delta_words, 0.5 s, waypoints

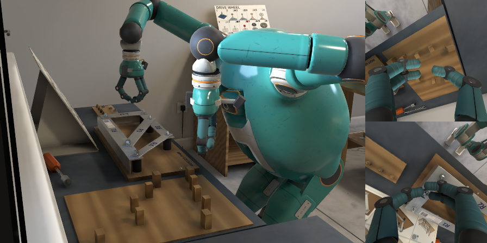R -170 415 1536, -1 100 0, 87 1 -49, 4, tips 0 -13 129, 12 5 129, -12 12 131. L 51 367 947, 0 100 1, -15 1 -99, 19, tips 0 19 129, 12 -18 131, -12 -17 130. Base. Camera 504, 0 30 95, 100 -1 0

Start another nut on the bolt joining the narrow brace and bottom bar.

R right 51 near 89 ccw 54 close 4t500503498i500500500m500495498 L right 0 close 1t500500500i500500500m500499500 B500500500
